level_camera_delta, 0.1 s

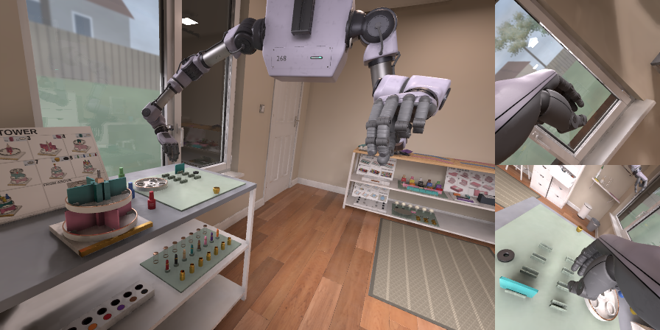R -365 280 1147, 6 100 -2, 77 -6 -64, 18, tips 15 30 124, 22 64 126, 5 63 125, -11 40 66, -27 38 60. L 221 54 366, -32 82 -47, 69 54 48, 15, tips 15 -32 125, 22 -62 125, 5 -62 126, -11 -40 66, -27 -38 59. Base. Camera 390, 2 24 97, 100 -8 0

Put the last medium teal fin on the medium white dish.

R509509551501483504499t500499500i500500500m500499500r500500500l500500500 L500500500t500500500i501499500m500500500r500499500l500500500 B500500500
